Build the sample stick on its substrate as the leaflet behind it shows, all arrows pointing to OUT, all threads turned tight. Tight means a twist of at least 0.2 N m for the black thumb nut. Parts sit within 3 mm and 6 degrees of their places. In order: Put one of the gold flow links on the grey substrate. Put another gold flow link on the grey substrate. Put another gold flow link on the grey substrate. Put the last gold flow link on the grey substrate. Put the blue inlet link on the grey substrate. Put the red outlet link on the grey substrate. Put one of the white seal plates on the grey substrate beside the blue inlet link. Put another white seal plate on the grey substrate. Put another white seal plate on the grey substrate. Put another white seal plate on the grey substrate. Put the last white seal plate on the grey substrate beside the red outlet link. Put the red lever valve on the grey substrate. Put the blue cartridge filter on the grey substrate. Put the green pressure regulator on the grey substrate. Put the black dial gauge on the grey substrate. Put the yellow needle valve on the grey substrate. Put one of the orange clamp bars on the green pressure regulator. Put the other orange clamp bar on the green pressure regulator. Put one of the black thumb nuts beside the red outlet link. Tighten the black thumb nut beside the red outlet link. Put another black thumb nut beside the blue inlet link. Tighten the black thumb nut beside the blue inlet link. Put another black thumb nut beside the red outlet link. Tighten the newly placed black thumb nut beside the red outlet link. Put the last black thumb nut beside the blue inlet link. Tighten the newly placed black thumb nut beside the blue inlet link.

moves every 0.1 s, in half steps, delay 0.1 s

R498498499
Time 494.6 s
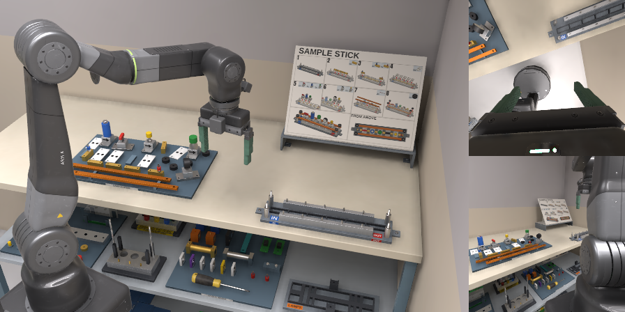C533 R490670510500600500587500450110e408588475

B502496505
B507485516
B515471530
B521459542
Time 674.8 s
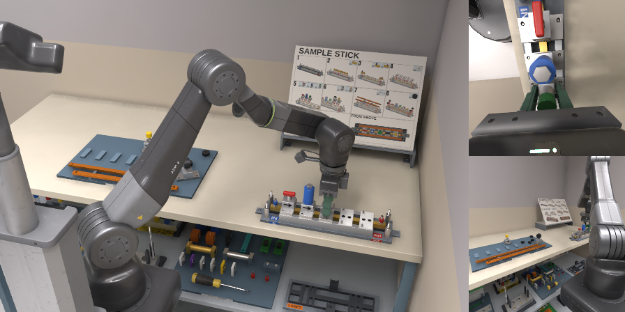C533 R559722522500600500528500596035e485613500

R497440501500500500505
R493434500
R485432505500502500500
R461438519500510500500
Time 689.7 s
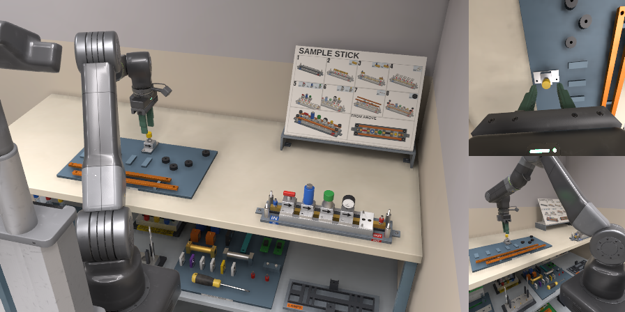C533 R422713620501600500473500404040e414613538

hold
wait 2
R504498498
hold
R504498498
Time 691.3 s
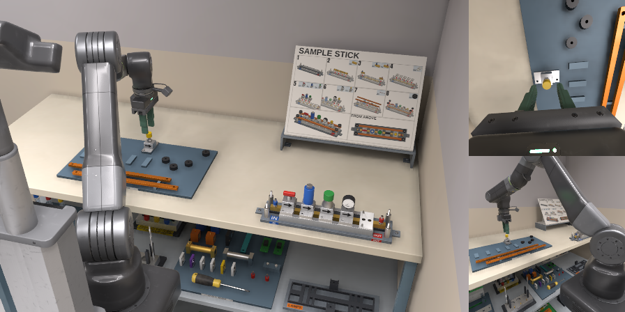C533 R423713620500600500473500404040e415613538

R501540498
R501552498
R499550497
R499538497
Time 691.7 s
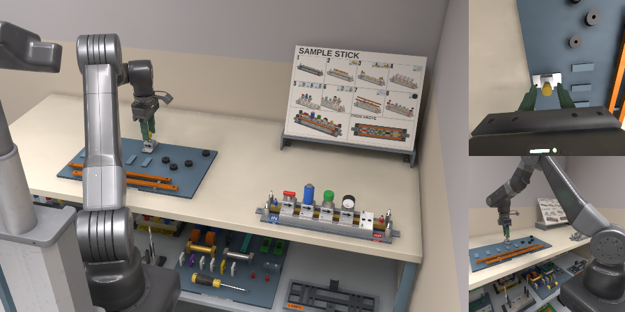C533 R423722621500600500473500404040e414616541

R501528498
R501518498
R501510498
R501504498
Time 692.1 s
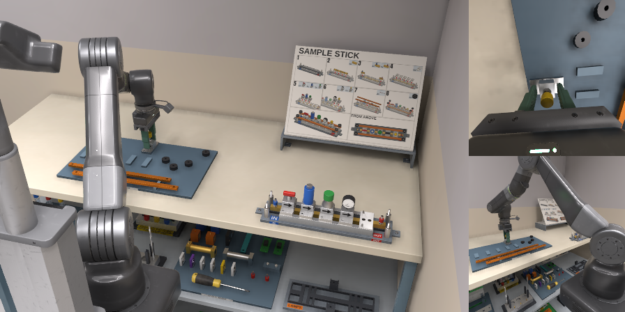C533 R423729621500600500473500404040e414619544

hold
R500498496500500500478
hold
R501498498
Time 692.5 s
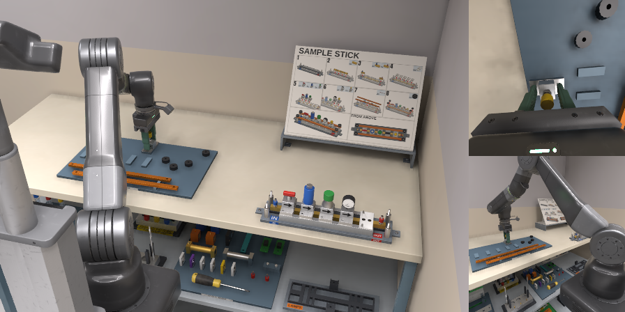C533 R423729620500600500473500404040e414619544

hold
hold
hold
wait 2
R501482498
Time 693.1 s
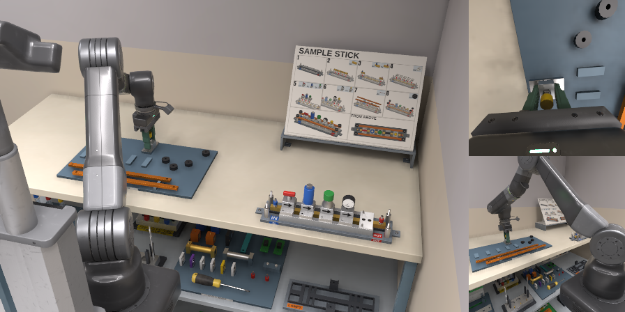C533 R423729621500600500473500404029e414619544

R502460497
R513438489
R532424477
R561426460
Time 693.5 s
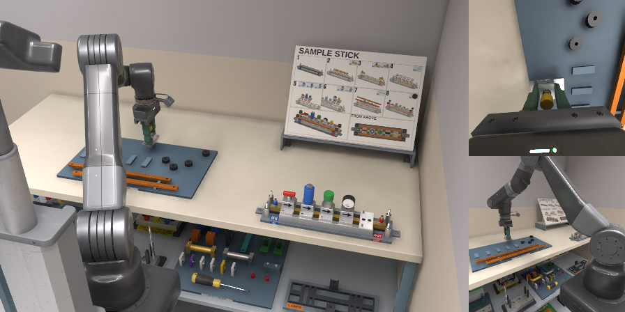C533 R425720619500600500473500404029e415615540

R585438444
R600454434
R604466432
R607476431
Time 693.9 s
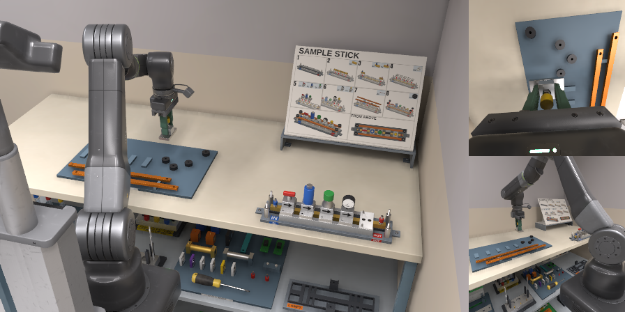C533 R444708607500600501473501404029e423606529

R608482429
R608484429
R608486429
R608486429
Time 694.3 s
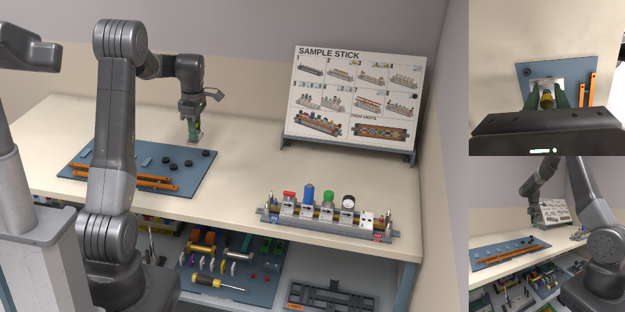C533 R470704590500600500473500404029e435599517

R608486429
R608486429
R608486429
R608486429
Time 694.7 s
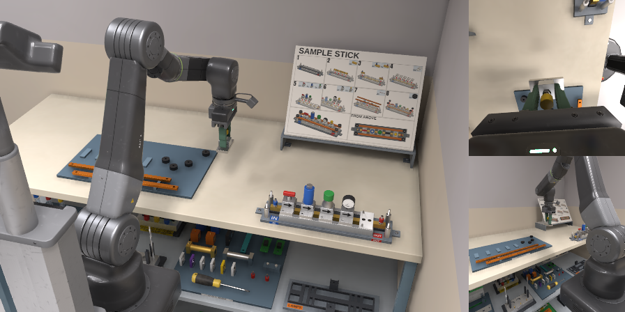C533 R494701574500600501473500404029e444597510

R607486431
R607486431
R607486431
R608486429
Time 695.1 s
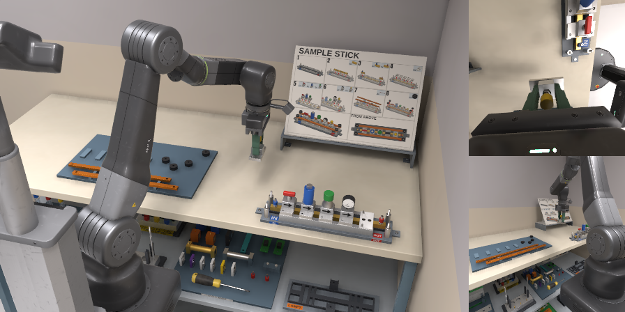C533 R518699559500600501473500404029e454598506

R607486431
R605484430
R605484430
R605486430
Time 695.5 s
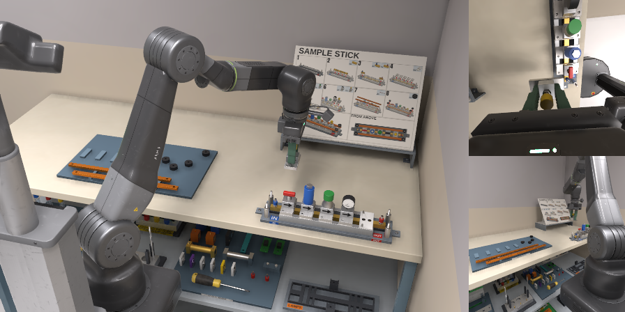C533 R539696545500600500473500404029e463601503

R605488430
R605490430
R605496430
R604506432
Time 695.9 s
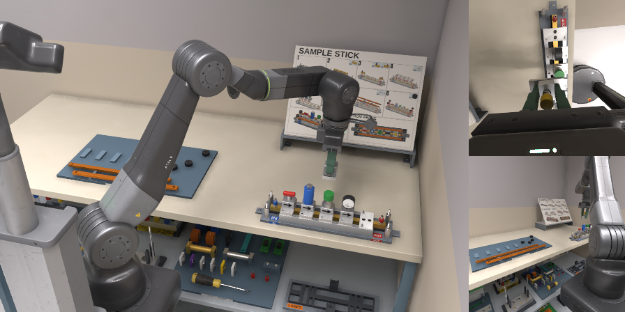C533 R566695527500600500473500404029e482610499

R598518433
R578538447
R553554462
R526570480
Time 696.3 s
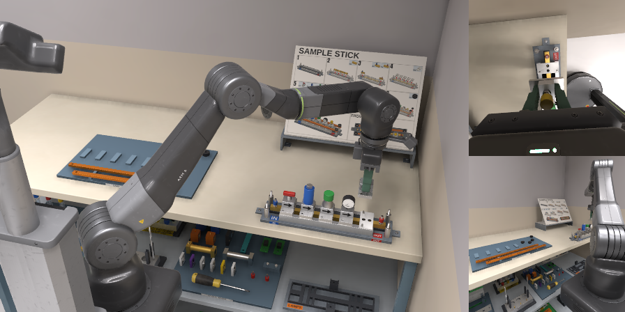C533 R585703516500600500473500404029e496621497

R507578492
R498566499
R497546501
R496520500
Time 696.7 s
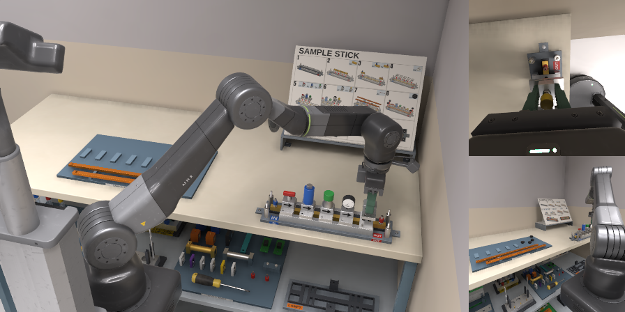C533 R586717515500600500473500404029e500626497

R496504500
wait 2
R498496499
hold
R497500498
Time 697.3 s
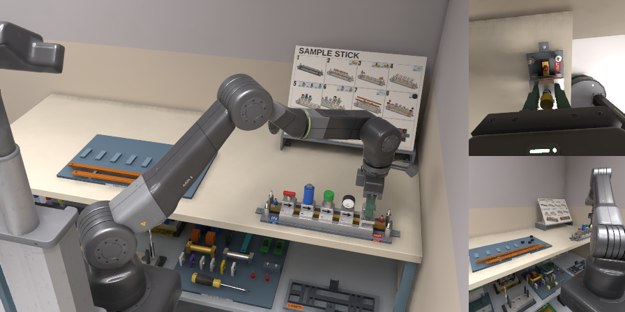C533 R586719515500600500473500404029e501627498

R497504498
R497510498
R498512499
R498510499
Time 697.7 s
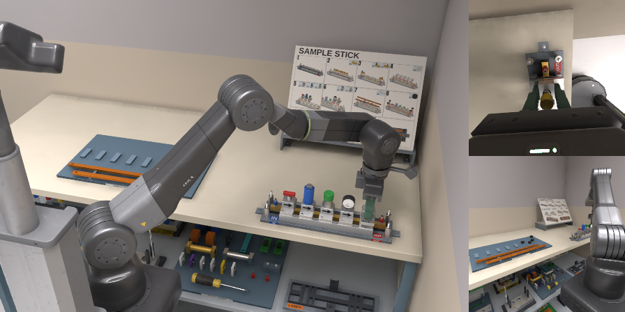C533 R586721515500600500473500404029e501627498

R498508499
R497510498
R496512500
hold
hold
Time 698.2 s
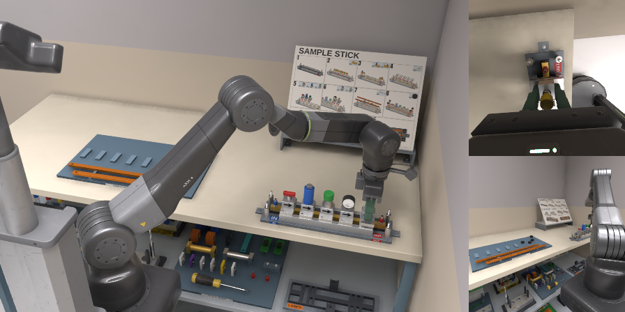C533 R586722515500600500473500404029e501628498

R496494500
R497480498
R498476499
hold
hold
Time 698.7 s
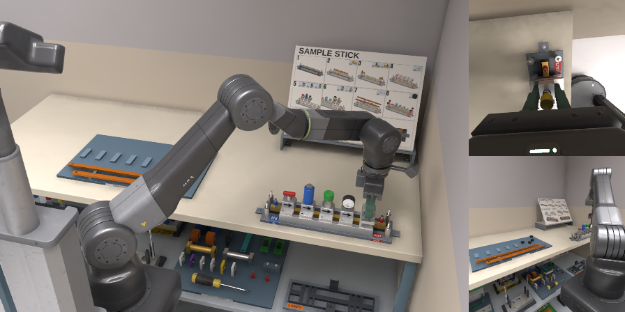C533 R586719515500600500473500404029e501627498

hold
R497496498
hold
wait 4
R498504499
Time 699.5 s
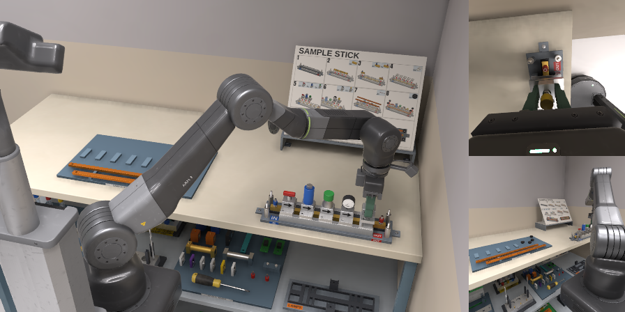C533 R586719515500600500473500404029e500626498

R497512501
R497516501
R497514498
R497508498
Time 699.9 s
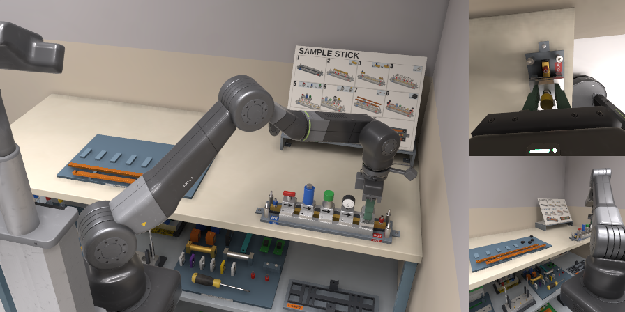C533 R585722515500600500473500404029e501628498

R499504497
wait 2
R498498499500500500510
R498498499500500500507
hold
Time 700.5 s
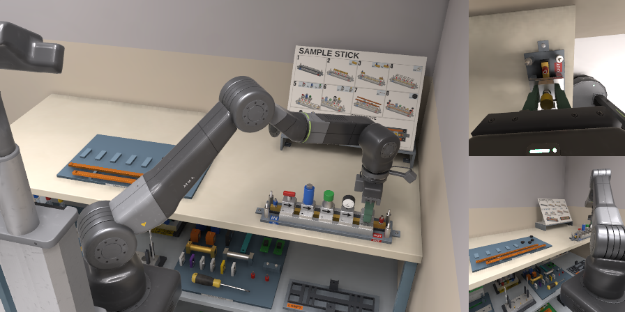C533 R585723515500600500472500404029e502628498

hold
R498498499
hold
hold
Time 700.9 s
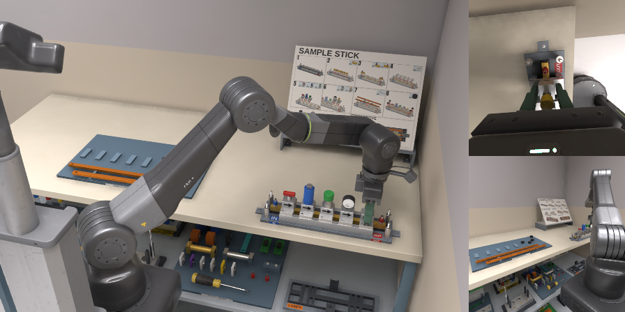C533 R586723515500600500472500404036e502628498

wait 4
R494498499
hold
R496498500
hold
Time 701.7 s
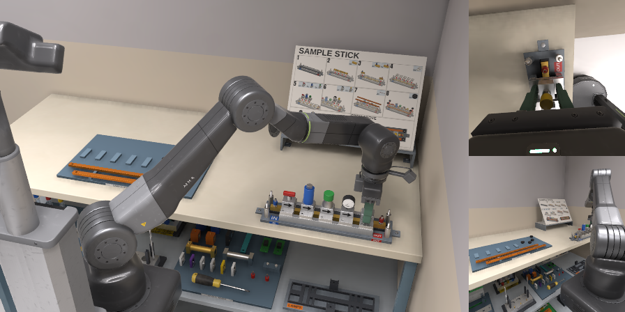C533 R585724515500600500472500404036e502628498

hold
R498480499
R498460499
R497436498
R494422499
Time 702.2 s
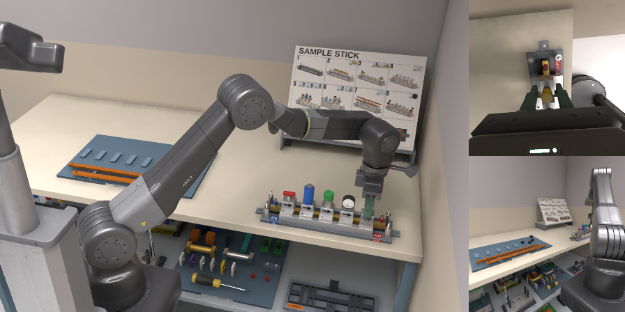C533 R585716515500600500472500404036e499625497

R485418502
R467426508500500500489
R436442518
R407460526
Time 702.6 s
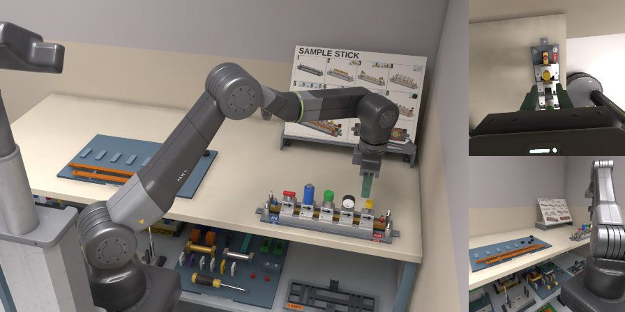C533 R578700517500600500472500404030e491616496

R389478534
R381490536
R378502536
R379508535
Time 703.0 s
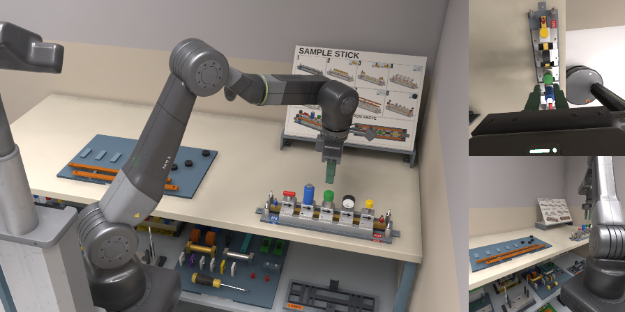C533 R552698526500600500472500404025e472603496

R379510535
R380512537500498500500
R380514537
R379514535
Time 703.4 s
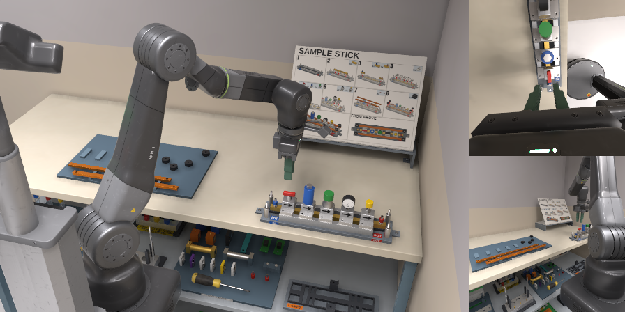C533 R526701534501600500473500404025e456595495

R379512535
R380512537
R380512537
R381514536
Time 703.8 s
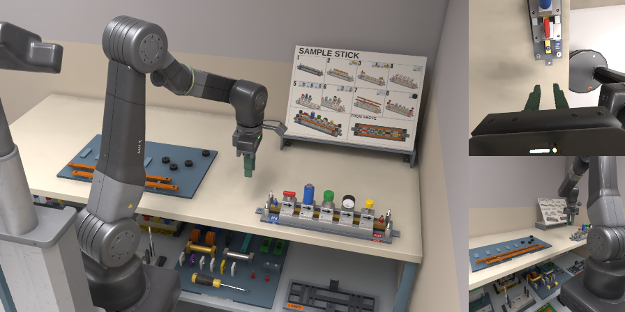C533 R499704542501600500473500404025e442591493

R381514536
R380514537
R380516537
R381522536
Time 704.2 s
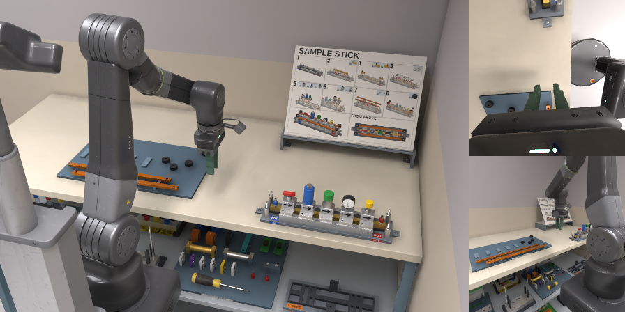C533 R473708551501600500473500404025e432589493

R382530537
R388536535501498503500
R404548531
R425556525
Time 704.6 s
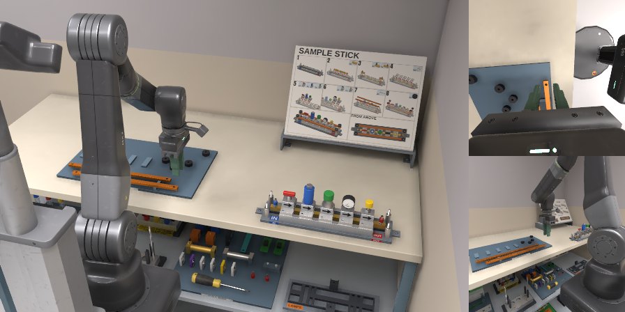C533 R449716558501600500474500403025e426590499

R454552514
R479540508
R493522503
R500506500
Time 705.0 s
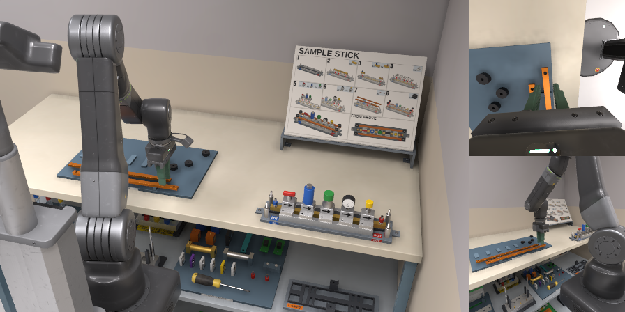C533 R442725560500600500474500403025e424593506

hold
hold
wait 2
R503500499
hold
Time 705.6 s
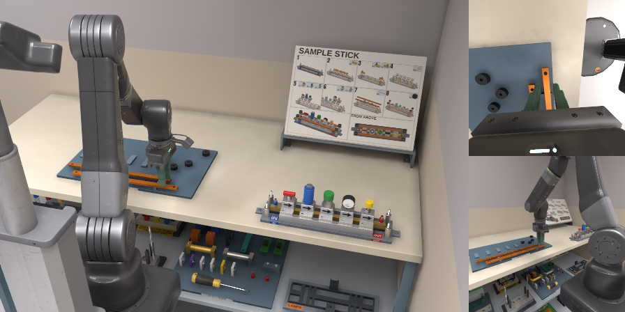C533 R442725560500600500474500403025e424593507

hold
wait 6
R501508498
R502516497
R501518498
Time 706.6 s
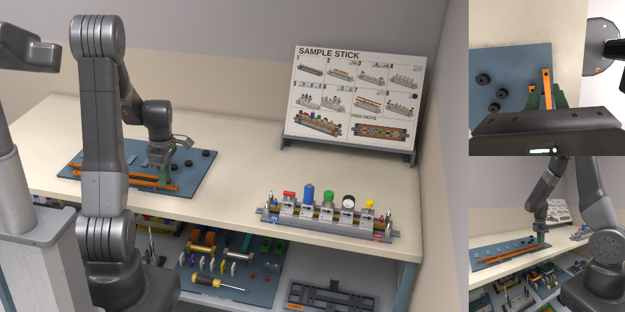C533 R443726560500600500474500403025e424594509

R501518498
R499512497
R498506499
hold
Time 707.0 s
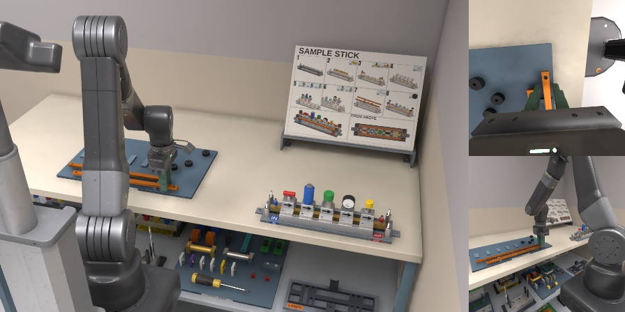C533 R443730560500600500474500403025e424595511

hold
R501498498500500500475
hold
hold
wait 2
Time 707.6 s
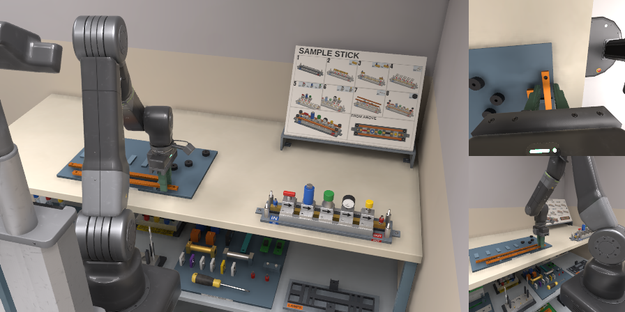C533 R443730560500600500474500403019e424595511

hold
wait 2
R501484498
R501466498
R507448497
